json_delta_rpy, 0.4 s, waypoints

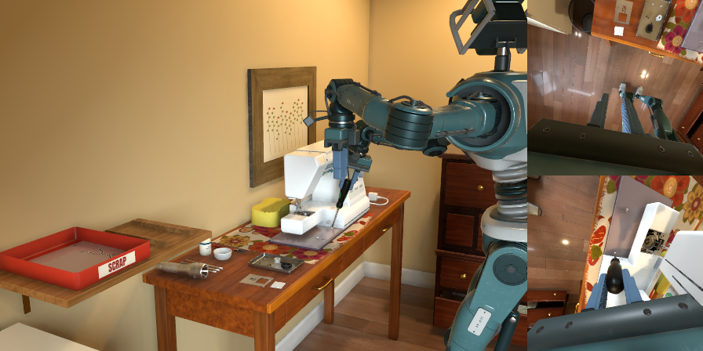R 519 -143 947, 31 -3 -95, 84 48 25, 25. L 358 328 1095, 1 0 -100, 1 -100 0, 24. Base. Camera -138 1598 1382, 48 -85 -21, -87 -49 -2

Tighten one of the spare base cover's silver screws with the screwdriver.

{"right": {"position": {"x": 0.4, "y": 0.1, "z": 0.4}, "rotation": {"roll": 11.3, "pitch": 3.2, "yaw": -37.2}, "grip": 0.00}, "left": {"position": {"x": 0.2, "y": -0.3, "z": -0.2}, "grip": 0.23}}
